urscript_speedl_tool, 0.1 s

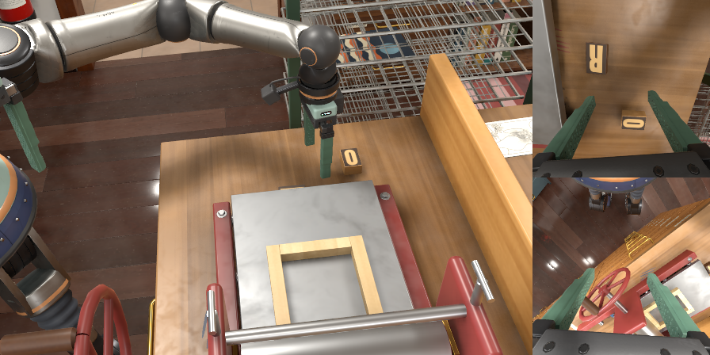R -320 462 471, 0 100 0, 63 0 78, 80. L 56 743 802, 0 100 0, -26 0 97, 80. Camera 810, -4 70 71, 100 5 0

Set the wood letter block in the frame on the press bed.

speedl(in_tool([0.000, 0.000, 0.000, 0.00, 0.00, 0.00]), a=5) # right
rq_move(0) # right
speedl(in_tool([0.037, -0.005, -0.005, 0.00, 0.00, -0.71]), a=5) # left
rq_move(0) # left
